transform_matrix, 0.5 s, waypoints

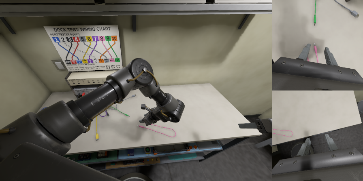R 473 -400 244, 41 14 -90, 34 -94 1, 50. L 485 78 53, 20 50 -84, 93 -38 0, 48. Base. Camera 129 23 655, 70 21 -69, 29 -96 0
right matrix: 0.847 0.341 0.409 0.473 0.310 -0.940 0.142 -0.400 0.433 0.007 -0.902 0.244; gripper: 0.050
left matrix: 0.317 0.926 0.204 0.485 0.778 -0.377 0.503 0.078 0.542 -0.001 -0.840 0.053; gripper: 0.048
base: 0.000 0.000 0.000

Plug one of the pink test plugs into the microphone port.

right matrix: 0.846 0.341 0.409 0.473 0.310 -0.940 0.142 -0.400 0.433 0.007 -0.902 0.244
left matrix: 0.369 0.896 0.246 0.482 0.751 -0.444 0.488 0.079 0.547 0.004 -0.837 0.016; gripper: 0.030
